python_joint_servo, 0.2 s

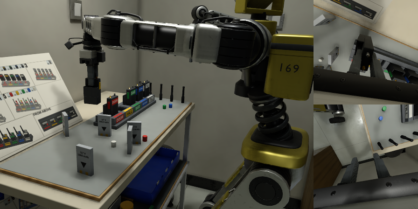R joints 114 77 -96 118 -77 103 -53, 351 -334 1039, 0 0 -100, 100 10 0, 36. L joints 94 11 -89 49 -88 93 56, 585 102 973, 0 1 -100, 31 -95 -1, 19. Torso joints 392. Base. Camera -106 835 1180, 47 -84 -28, -87 -50 4
right.servo_j([1.988, 1.342, -1.670, 2.059, -1.344, 1.796, -0.929])
right.gripper.move(0.036)
left.servo_j([1.632, 0.193, -1.559, 0.847, -1.544, 1.632, 0.970])
left.gripper.move(0.019)
torso.move(0.392)
base.move(0.000, 0.000, 0.000)

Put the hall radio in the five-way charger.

left.servo_j([1.652, 0.137, -1.547, 0.846, -1.538, 1.653, 0.546])
left.gripper.move(0.000)
